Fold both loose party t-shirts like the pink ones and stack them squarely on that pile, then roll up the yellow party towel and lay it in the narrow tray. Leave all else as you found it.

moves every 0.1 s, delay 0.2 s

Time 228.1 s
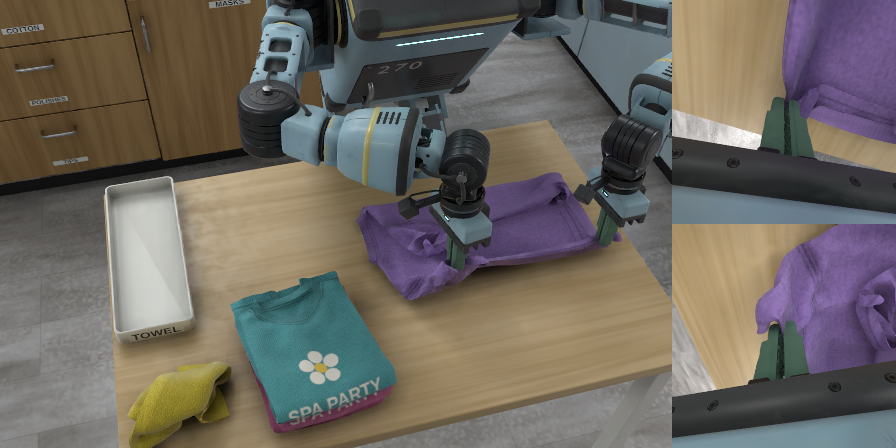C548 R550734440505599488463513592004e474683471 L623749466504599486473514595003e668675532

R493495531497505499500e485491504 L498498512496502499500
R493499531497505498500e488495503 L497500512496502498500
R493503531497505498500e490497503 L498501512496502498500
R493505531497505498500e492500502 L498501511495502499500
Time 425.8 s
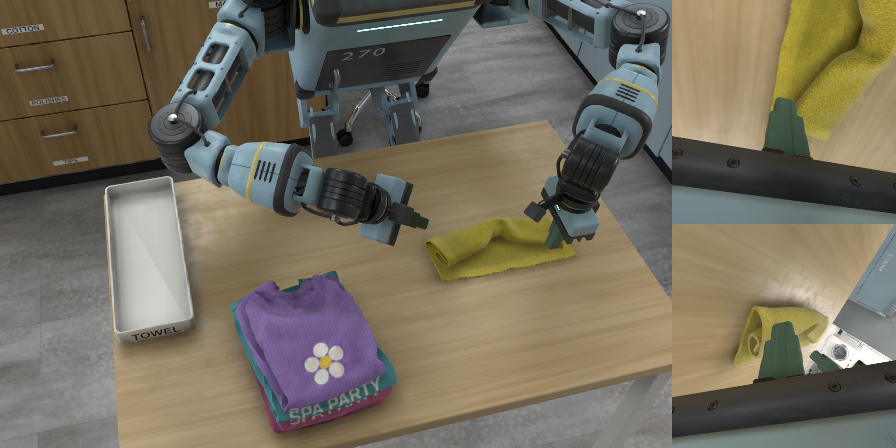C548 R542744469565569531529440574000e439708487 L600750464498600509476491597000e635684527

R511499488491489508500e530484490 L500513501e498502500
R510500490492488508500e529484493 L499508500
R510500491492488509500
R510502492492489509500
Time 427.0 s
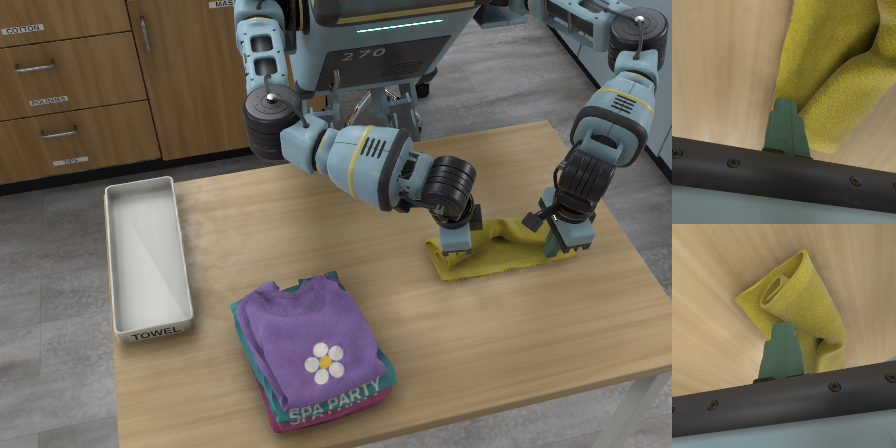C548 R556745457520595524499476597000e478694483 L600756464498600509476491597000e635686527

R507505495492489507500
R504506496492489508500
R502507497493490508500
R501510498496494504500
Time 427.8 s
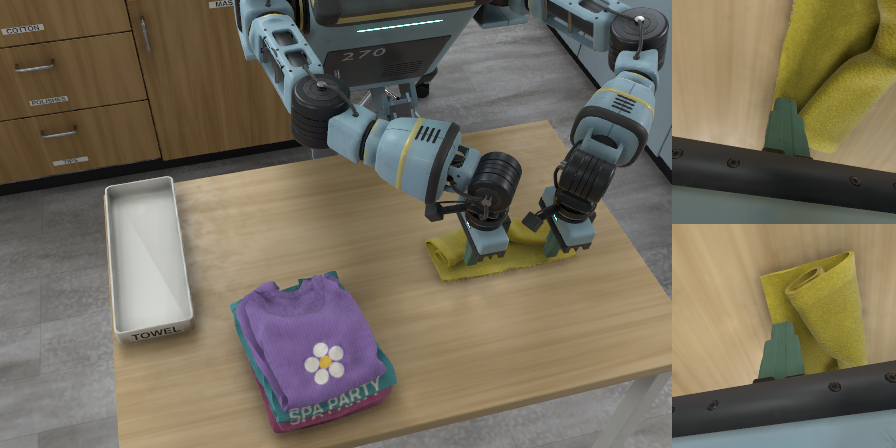C548 R560751454498600508476491597000e494693487 L600756464498600509476491597000e635686527

hold
hold
hold
R500503501 L500504501
R500506501 L500507502
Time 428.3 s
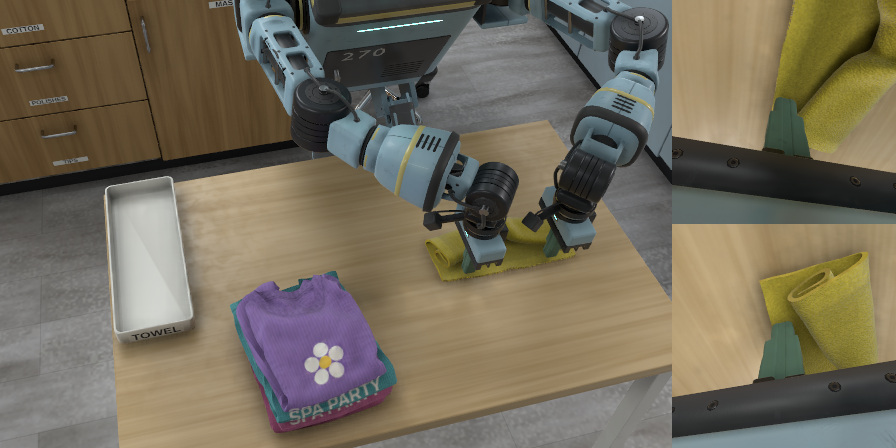C548 R560756454498600508476492597000e495695487 L600756464498600509476491597000e635686527

R500507501 L500507502
R500505500 L500504500
R500504500 L500503500
R500503501500500500513 L499503501500500500513
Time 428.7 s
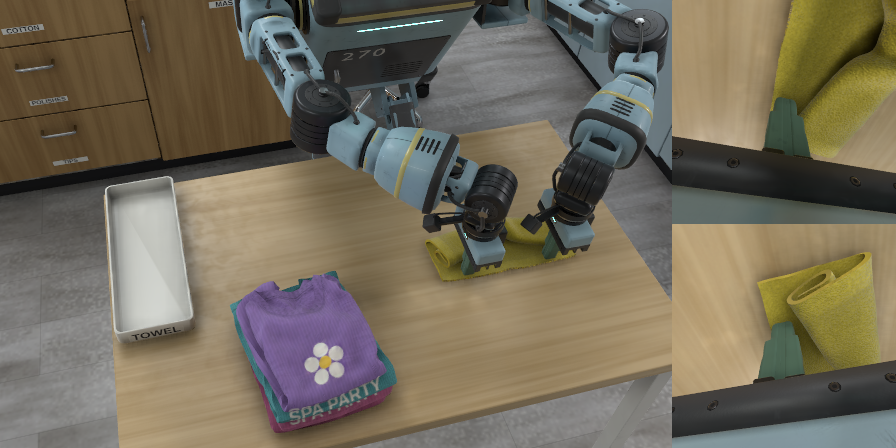C548 R560758454498600508476491597000e494696487 L600758465498600509476491597000e635687527

R499503503 L499502503499500500500
R498502505500500500516 L499502505499500500516
R498503505 L499502505
R499503504499500500507 L499502505500500499507
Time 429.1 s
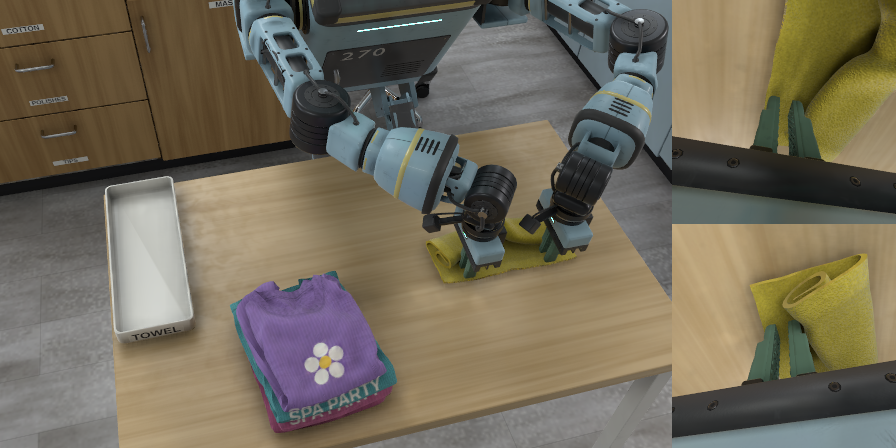C548 R560759455498600508476492597019e493696487 L600759466498600508476492597019e636687528

R499502505 L499502505
R499503505500500500507 L499502504500500500507
R499502505 L499502504
R499503504500500500507 L500502504500500500507
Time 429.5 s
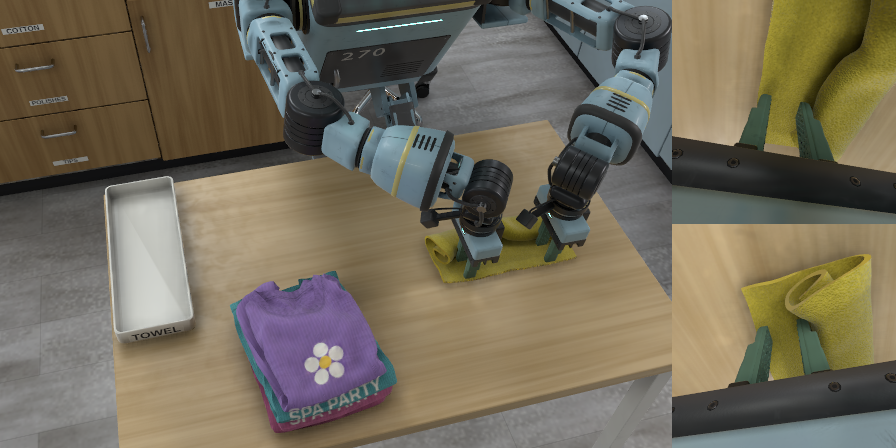C548 R560758457498600506476493597033e491696486 L599758467499600507476493597033e637686529

R498503504 L500502505
R498502504500500500507 L499502504500500500506
R499502505 L499502504
R499503504 L499502504500500500500
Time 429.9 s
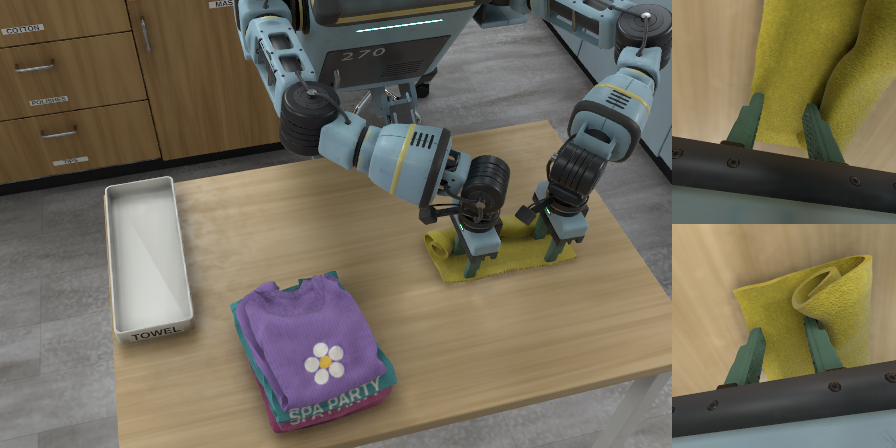C548 R559758459498600505476494597042e490695485 L599758469499600506476494597042e638686530

R499502503501500500497
hold
R500503501501500500496
hold
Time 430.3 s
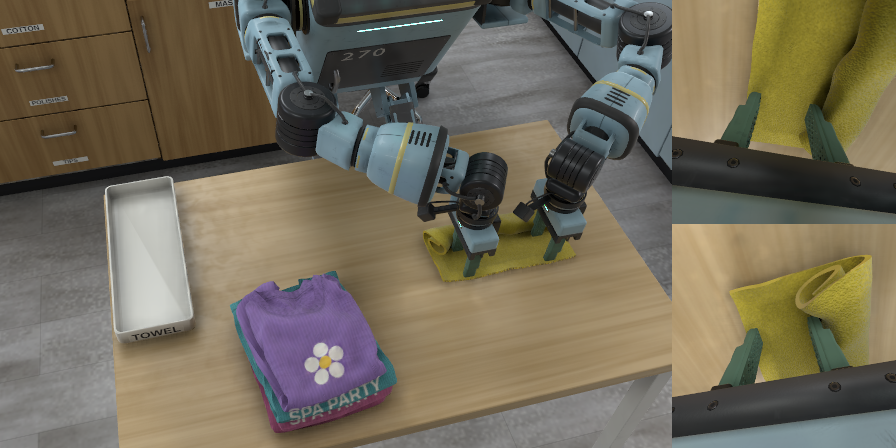C548 R559758460499600505476495597049e488695485 L599758470499600505476495597048e639685530

R500502500501500500503
hold
hold
hold
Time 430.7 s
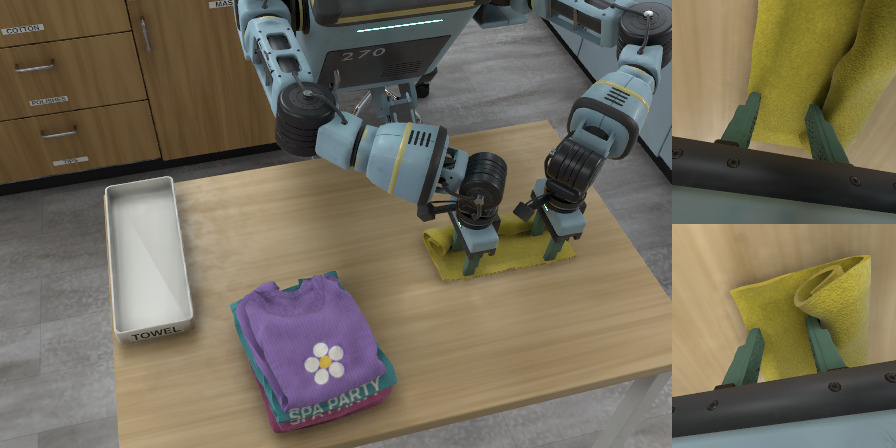C548 R559758460499600505476494597047e488695485 L599758470499600505476495597048e639685530

R500503498500500501490 L501502498501500500490
R501502496500500501490 L501502496501500500490
R501502494501500500490 L501502495501500501490
R501502494501500500490 L501501495501500501490
R501502495501500500490 L501501495501500500490
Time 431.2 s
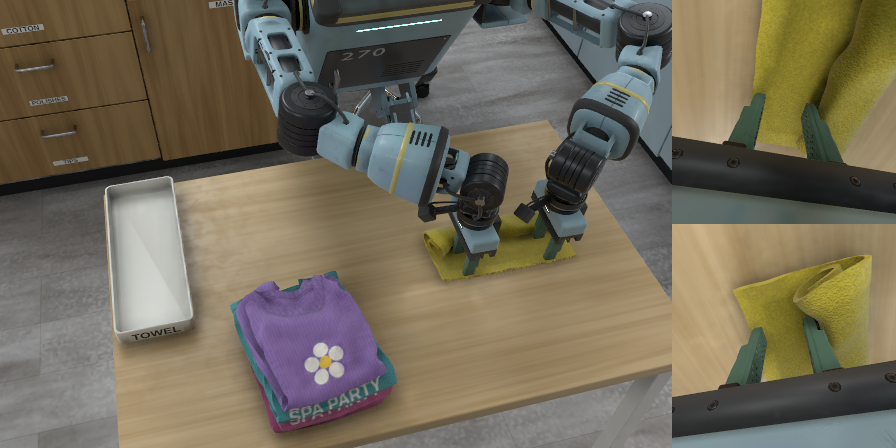C548 R559758459498600505476495597037e489695485 L599758469499600506476494597037e639685530

R501501496501500500493 L501500496501500500495
R500496497 L501496497
R500490499501500501500 L500490499501500500500
R500483500 L500482499
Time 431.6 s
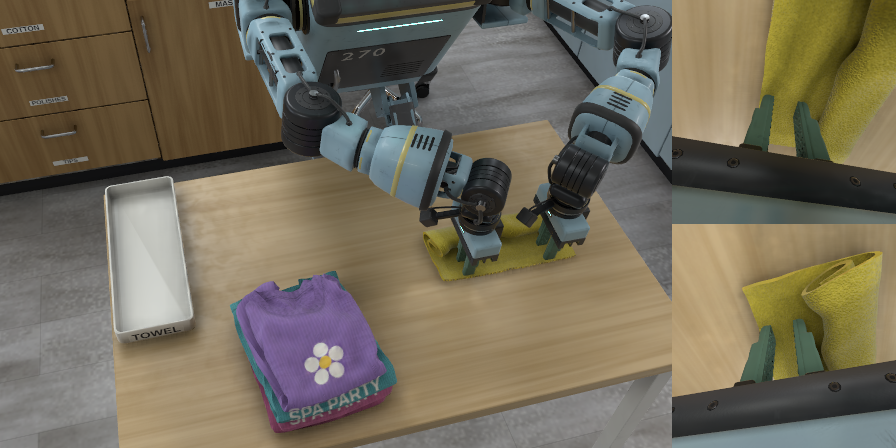C548 R560758457499600506476493597020e491696486 L599758467498600507476493597022e638686529

R500478500501500500500 L500478500
R500479500 L500479500501500500500
R500484500501500500517e502488500 L500484500501500500515
R500490502 L499490502
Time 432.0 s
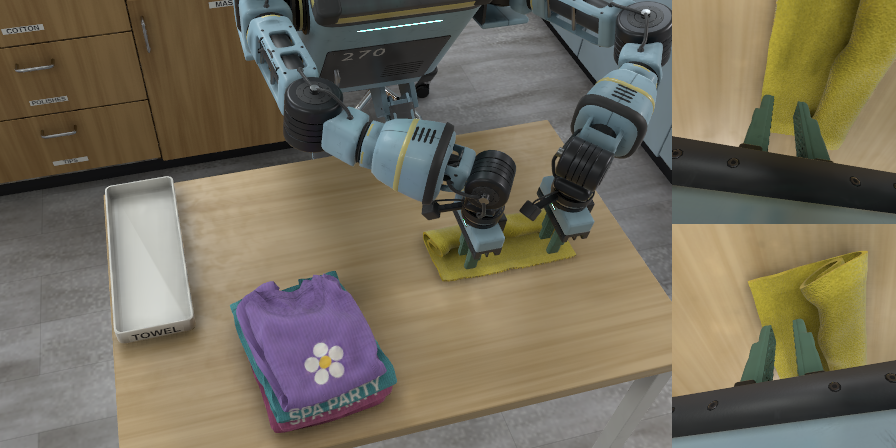C548 R560752457498600508476492597020e491693486 L600752467498600508476492597022e637683529

R499494505500500500523 L499494505501500500530
R497496510501500500500 L498496509
R496497513501500501517 L497498513501500500517
R496498515 L496498516
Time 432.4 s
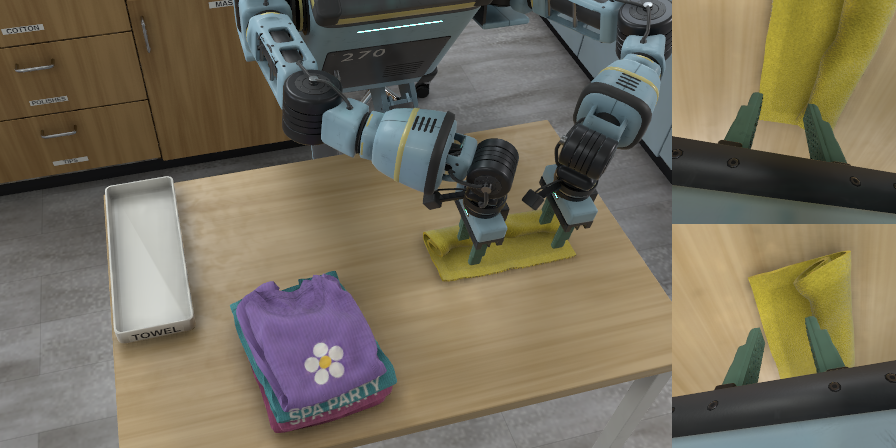C548 R560747458498600508476491597051e491689486 L599746468498600509476491597051e638681530

R497499517501500500517 L496498517500500501517
R496499516 L497499516e508494508
R496500515 L497499514501500500500
R497500509 L497499509
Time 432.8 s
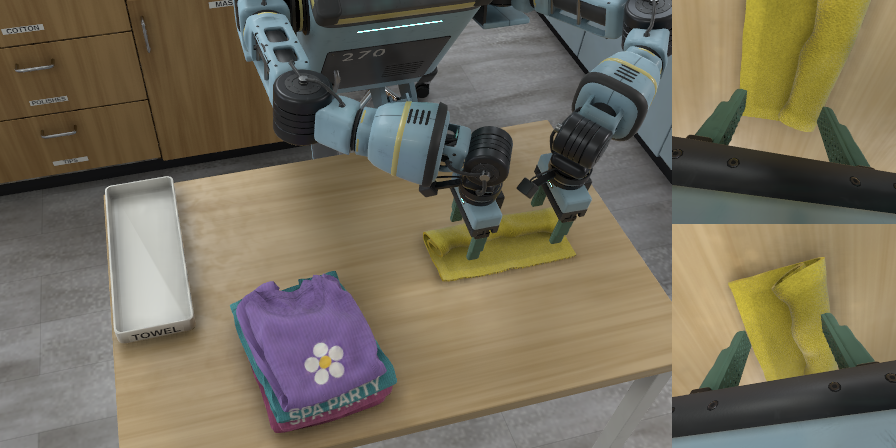C548 R558746465498599510476490597084e486688484 L598746475497600509476490597084e642679534

L499501503
hold
hold
hold
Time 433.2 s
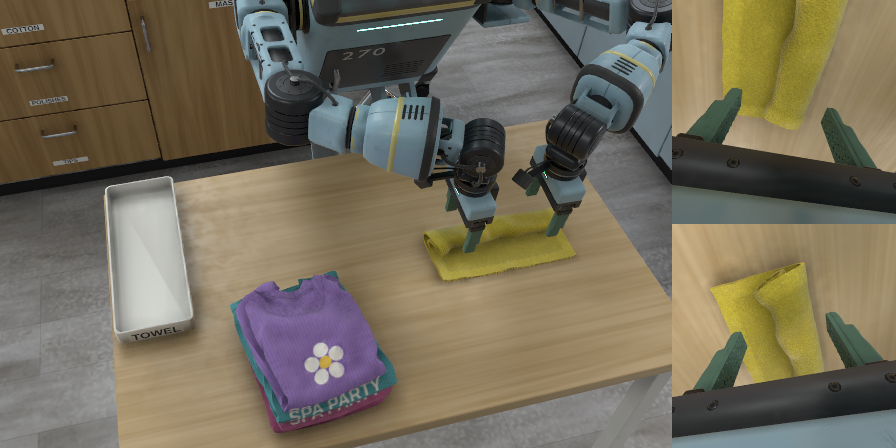C548 R557746468498599510476490597084e484688484 L597745478498599510476490597084e643678534

R499500501 L498500501 B501501500
R497500503 L496500503 B503502500
R495500504 L495500504 B505504500
R492500505 L493500505 B508506500
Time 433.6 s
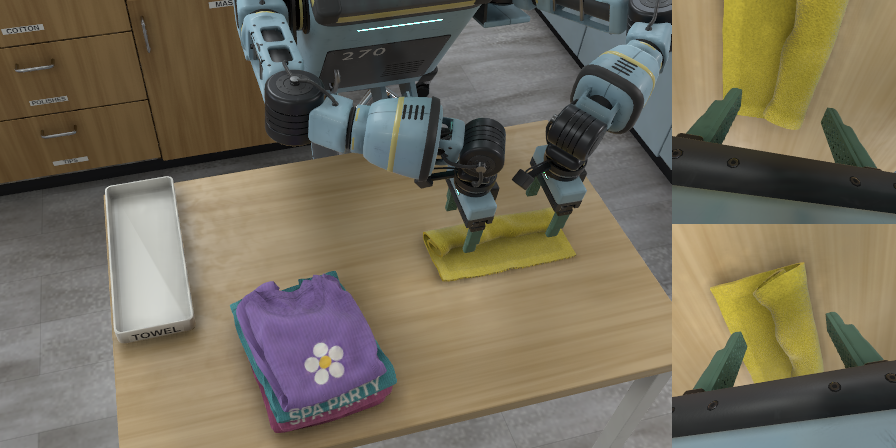C548 R557745468498599510476490597084e484688484 L596745478498599510476489597084e643678534

R491500506 L491500507 B509507500
R490501507 L490501508 B510508500
R489500509 L489500509 B511509500
R489500510 L489500509 B512509500
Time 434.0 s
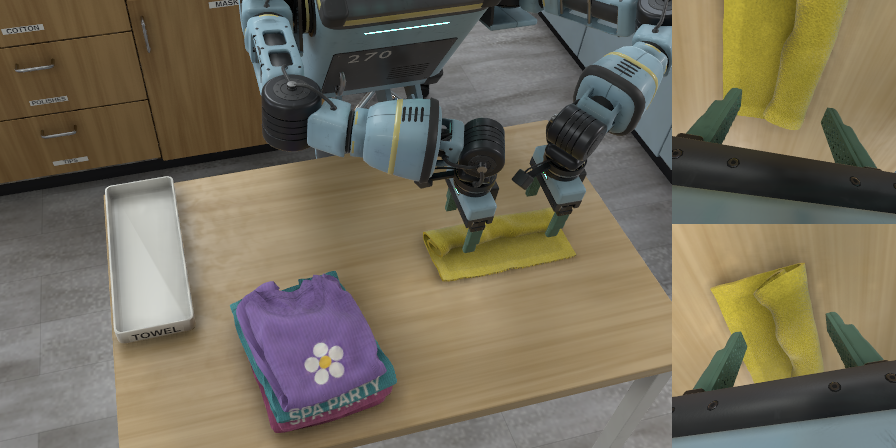C548 R557745468498599510476490597084e483688481 L596745478498599510476490597084e646678532

R489500508 L489500509 B512509500
R489500508 L489500508 B511509500
R489500508 L490500508 B510508500
R491500507 L492500507 B508507500
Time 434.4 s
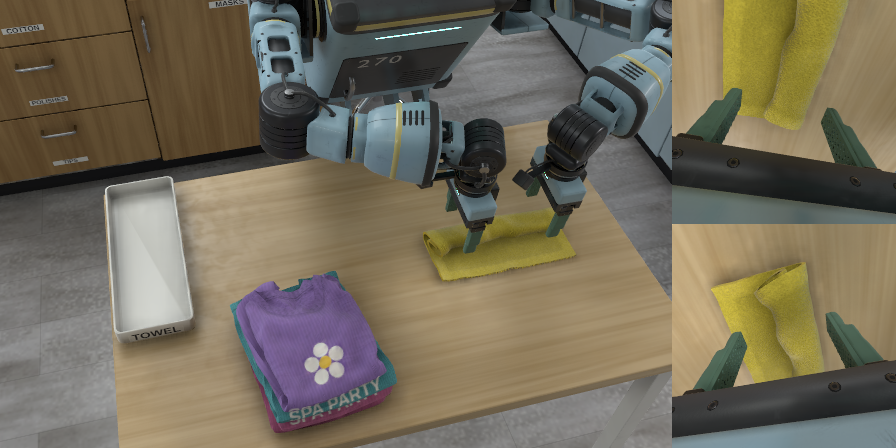C548 R557746468498599510476490597084e482688475 L597745478498599510476490597084e651677527

R493500505 L493500505 B506505500
R495500504 L495500504 B505504500
L497500503
hold
